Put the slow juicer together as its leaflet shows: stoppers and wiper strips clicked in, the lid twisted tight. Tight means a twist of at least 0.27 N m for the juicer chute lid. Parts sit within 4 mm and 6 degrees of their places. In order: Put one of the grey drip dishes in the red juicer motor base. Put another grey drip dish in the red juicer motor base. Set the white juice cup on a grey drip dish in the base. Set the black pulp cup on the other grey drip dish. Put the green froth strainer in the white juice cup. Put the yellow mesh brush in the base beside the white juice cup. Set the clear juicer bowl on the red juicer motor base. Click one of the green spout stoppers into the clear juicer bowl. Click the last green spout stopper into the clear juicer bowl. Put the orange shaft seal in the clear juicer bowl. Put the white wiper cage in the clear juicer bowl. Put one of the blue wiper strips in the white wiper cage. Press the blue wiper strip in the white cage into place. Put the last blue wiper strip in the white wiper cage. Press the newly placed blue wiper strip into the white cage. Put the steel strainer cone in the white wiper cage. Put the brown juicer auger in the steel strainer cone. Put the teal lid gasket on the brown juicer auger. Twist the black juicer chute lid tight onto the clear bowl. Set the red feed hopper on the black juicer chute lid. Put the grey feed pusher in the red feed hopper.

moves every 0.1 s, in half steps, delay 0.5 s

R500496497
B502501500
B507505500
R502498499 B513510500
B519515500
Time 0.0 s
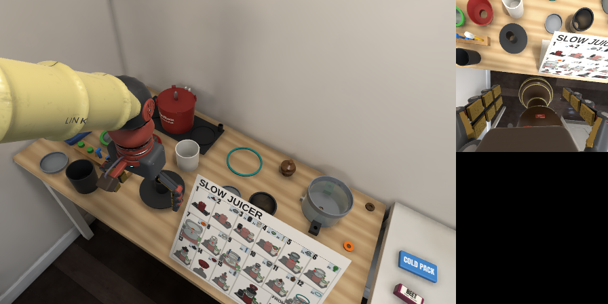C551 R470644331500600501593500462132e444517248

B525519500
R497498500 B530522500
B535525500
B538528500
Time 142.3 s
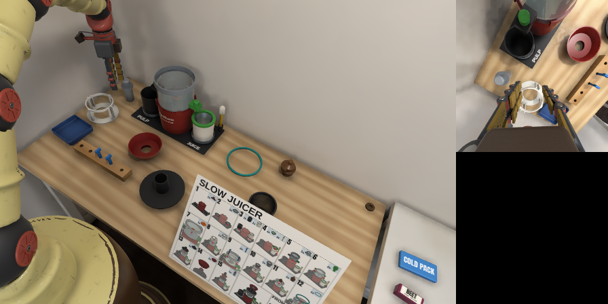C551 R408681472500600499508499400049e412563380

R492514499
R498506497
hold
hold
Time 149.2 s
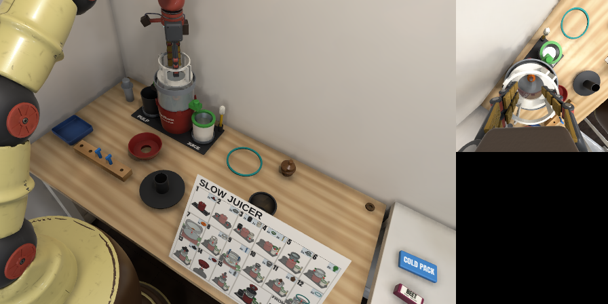C551 R471654464500600501519501402065e442550368

R500546497
R501532494
R501516494
R500506497
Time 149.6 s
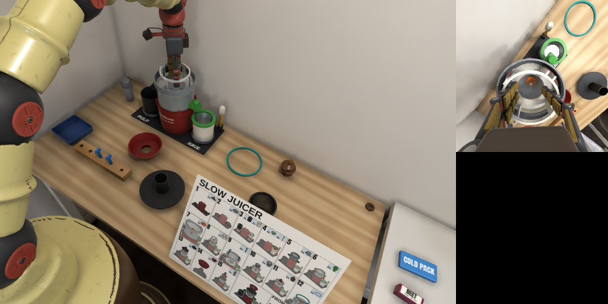C551 R471667464500600500519500402065e443555372

R500500497
hold
hold
R500498497500500500500
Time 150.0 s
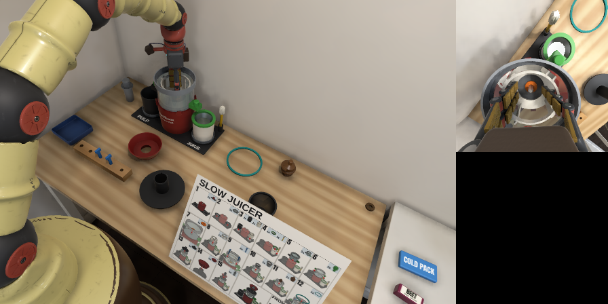C551 R471678464500600500519500402065e444559374

R500498497500500500490
R500496497500500500490
R500496497500500500490
hold
R502496496500500500488
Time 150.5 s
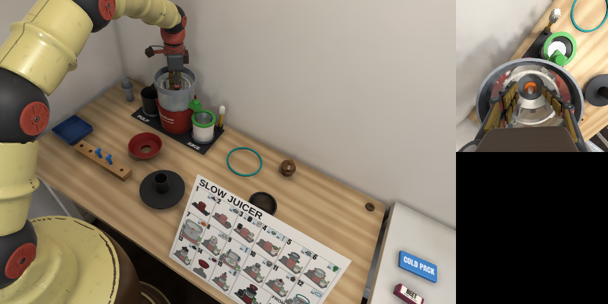C551 R471678464500600500519500402065e444559374

hold
hold
hold
R500494497
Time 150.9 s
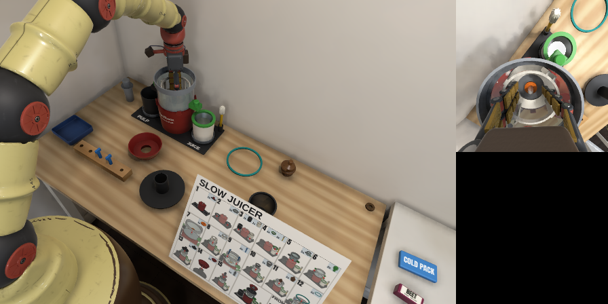C551 R471679464500600500519500402058e444560374

R500478497
R502456499
R502426499
R500408497
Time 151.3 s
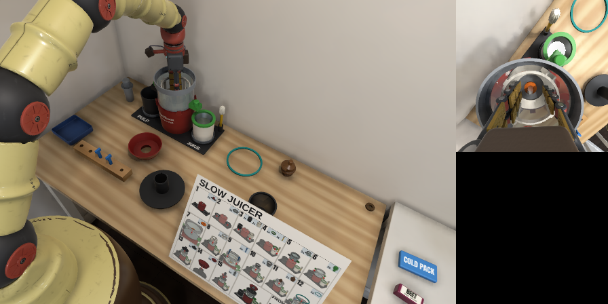C551 R471678464500600500519499402050e444560374

R499396496
R494398492500498500472
R475430468500488500500
R452468443500478500500
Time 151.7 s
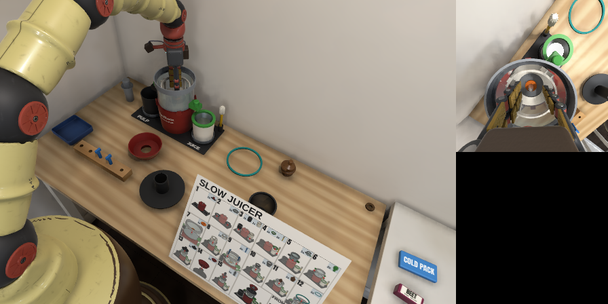C551 R471670464501600500519500402050e443555372

R438498426498472501500
R433512422498470501500
R433528422498470501500
R435536426498470501500
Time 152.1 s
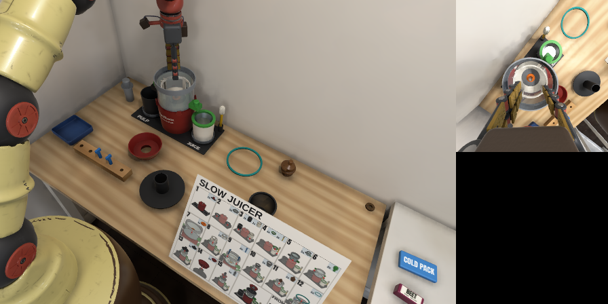C551 R468651461501600500523500403050e440545365

R439544428498472501500
R440550429500474503500
R443556430500474503500
R445558433498474501500
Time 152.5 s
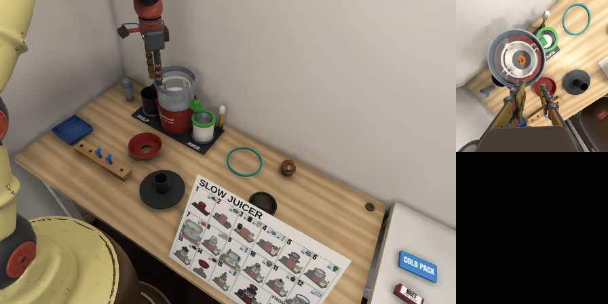C551 R454654445501600501544500410022e433536354

R445560436498474501500
R444560434500476500500
R445560433500476500500
R445560433500474503500
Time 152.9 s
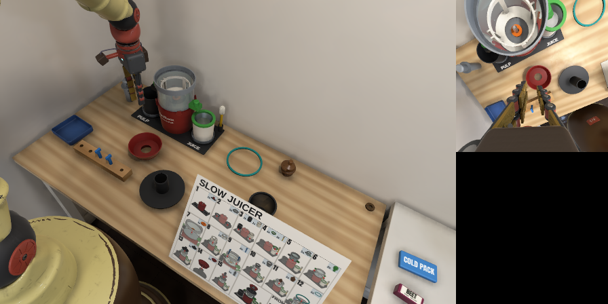C551 R440665430500600501561500421022e427533347

R449558438500476503500
R454554445500478500500
R467542460500484500500
R480532475500492503500
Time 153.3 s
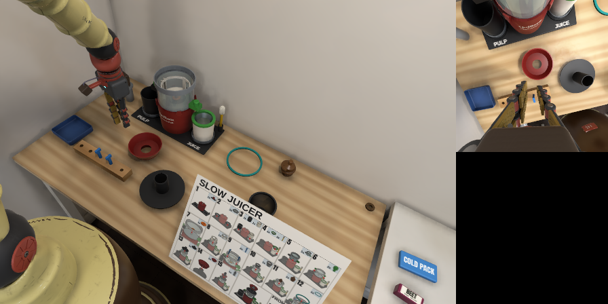C551 R426681415501600500577499436022e422533345

R492520486500496503500
R499510491
R499502496
hold
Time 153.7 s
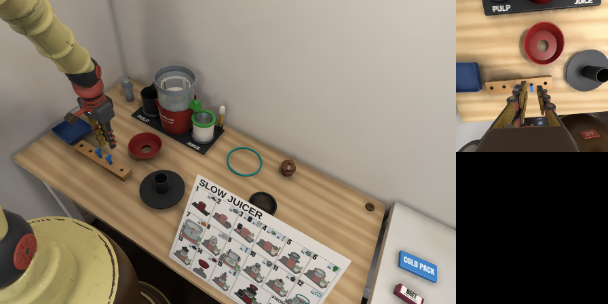C551 R418692406501600500585499447022e418536346

hold
R502496499
R502498499
R502510499
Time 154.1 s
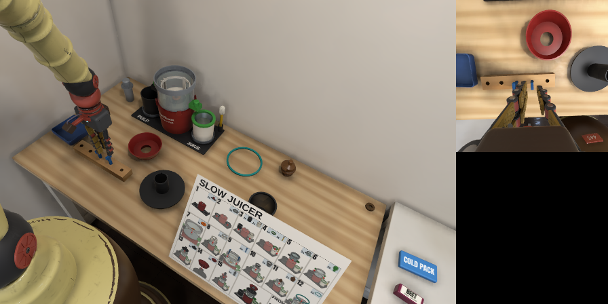C551 R417695404500600500586500449022e417538348

R502522496
R502524496
R502520499
R500514497
R500506497
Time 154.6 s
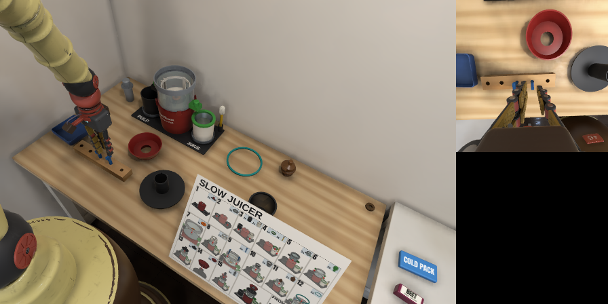C551 R417696404500600500586500449022e417539349

R500500497
hold
hold
R502496499500500500478
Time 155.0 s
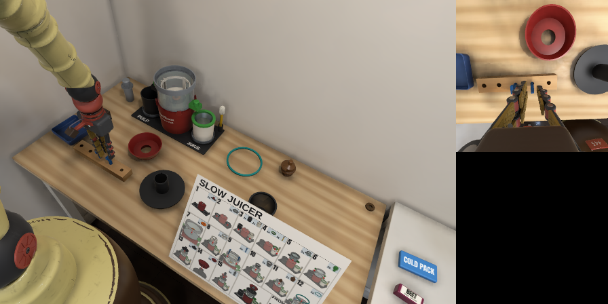C551 R417702404500600499586500449022e417542352

hold
hold
hold
hold
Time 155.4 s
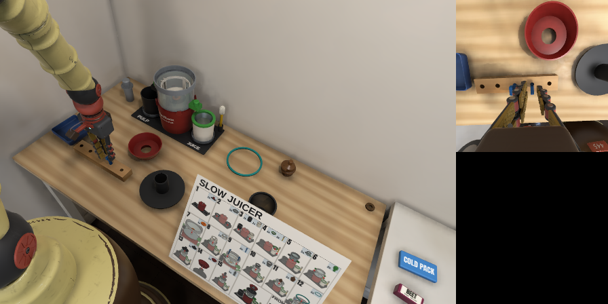C551 R417702404500600500586500449022e417542352

hold
hold
hold
hold
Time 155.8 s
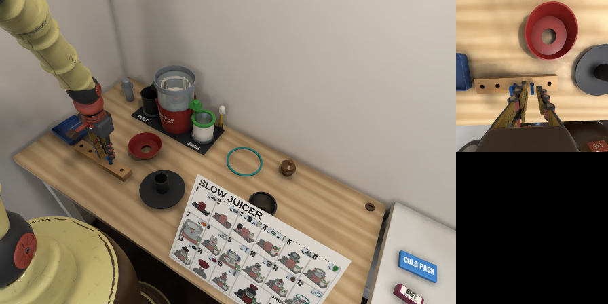C551 R417702404500600500586500449014e417542352

hold
hold
hold
R500476497
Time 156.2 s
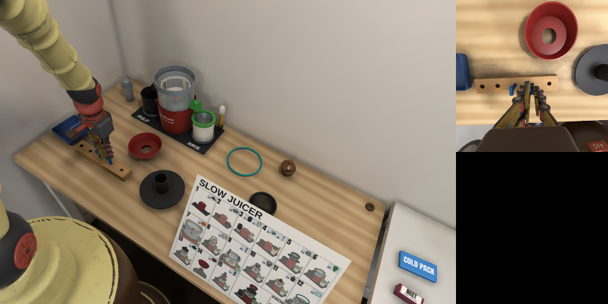C551 R417702404500600500586500449007e417542352

R502454499
R507428503
R516412508500500500500
R536410526
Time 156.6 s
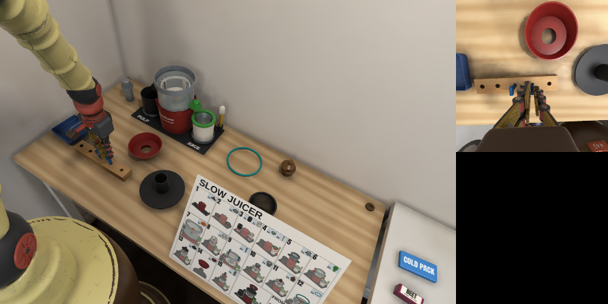C551 R417702404500600500586500449006e417542352

R553420541
R563426551
R566428551
R567428550
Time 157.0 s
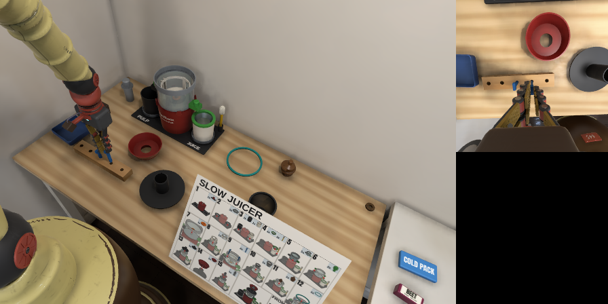C551 R418689405500600501586500449006e418534344

R566428549
R565428547502498499500
R565426550
R565426550
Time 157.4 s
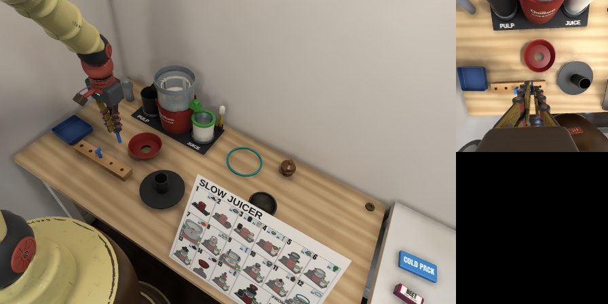C551 R433670417500600500586500449006e423530341

R565430550
R567432550
R569438552
R575452557
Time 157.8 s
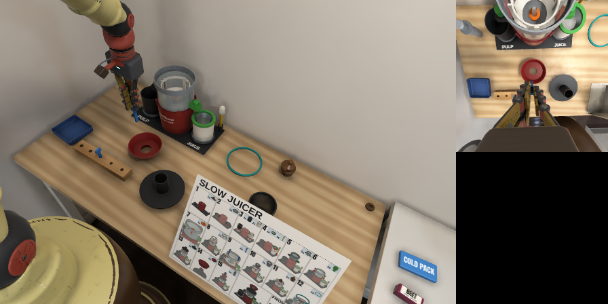C551 R445657427500600501586501449006e428528341

R580468561502498499500
R584480563
R582490560
R566512549
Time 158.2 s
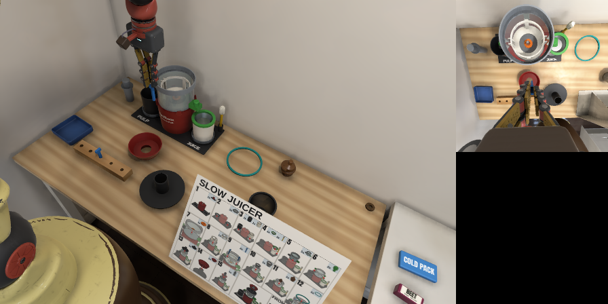C551 R460642438500600500586500449006e434530346

R546532534
R522542514
R506538501
R499526496
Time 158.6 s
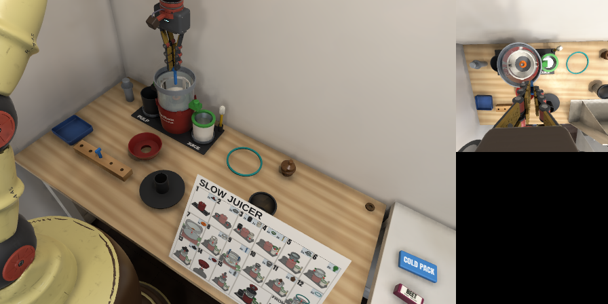C551 R477638452500600500587500450006e443538357

R499514496
hold
hold
hold
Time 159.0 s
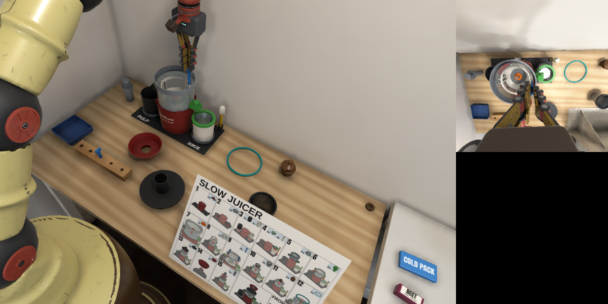C551 R483647457500600501587500450006e447545362

hold
hold
hold
R499498496
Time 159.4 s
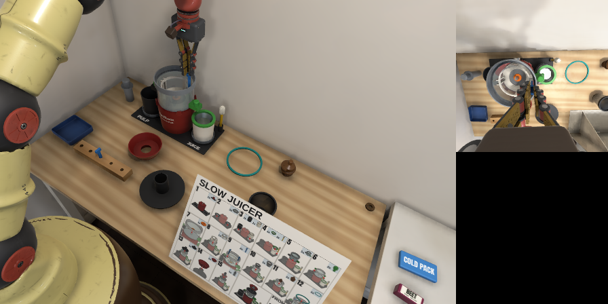C551 R483648457500600501587500450006e447545363

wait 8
R500506497503498500500
R499516498
R499518496502500499500
R500512497
R500508497
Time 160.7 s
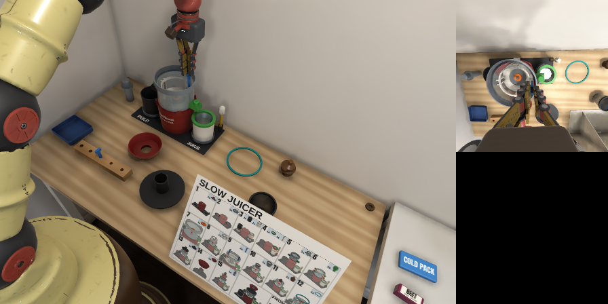C551 R483648457500600501587500450006e447545363

R500506497
hold
hold
hold
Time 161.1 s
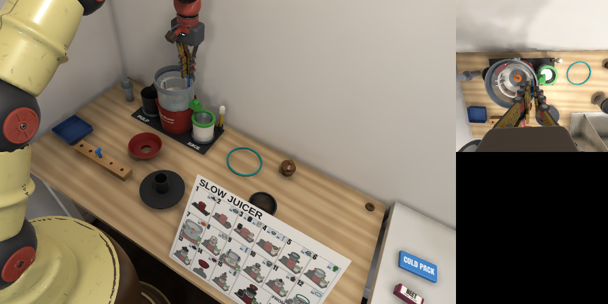C551 R483652457501600502587500451006e447546363

R500510497
R500522497
R502522496
R502512496500500500511
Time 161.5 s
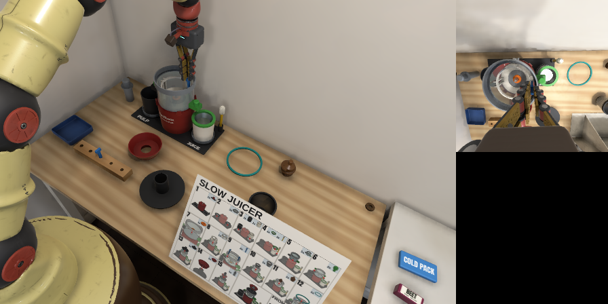C551 R483654457501600502587500451006e447546363

hold
hold
hold
hold
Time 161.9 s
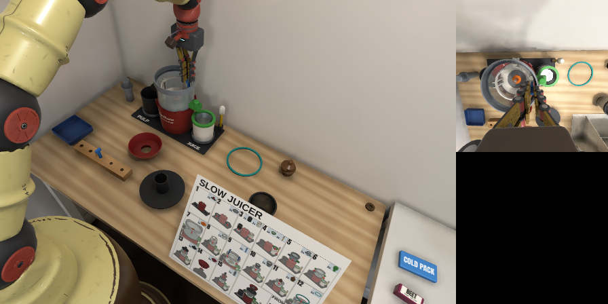C551 R483657457501600502587500451006e447548364

hold
hold
hold
hold
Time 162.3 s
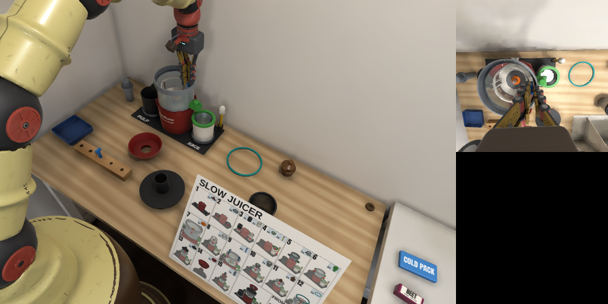C551 R483658457501600502587500451007e447548364

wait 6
R500498497502500499482
hold
hold
hold
hold
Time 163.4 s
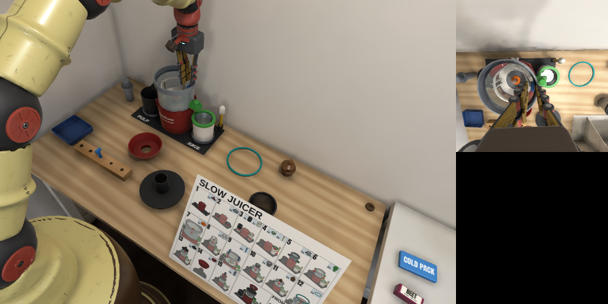C551 R483658457501600502587500451018e447548365

hold
R500498497
R498506501
R498512504
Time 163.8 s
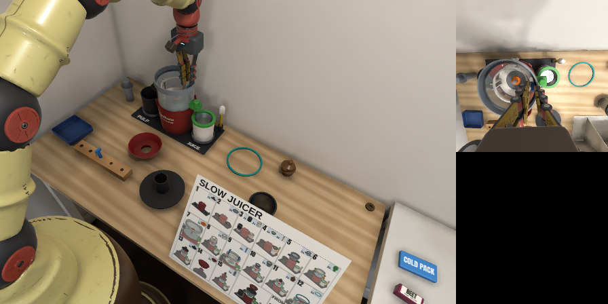C551 R483658457501600502587500451005e447548364

R498512501
R499506498
R497504500
hold
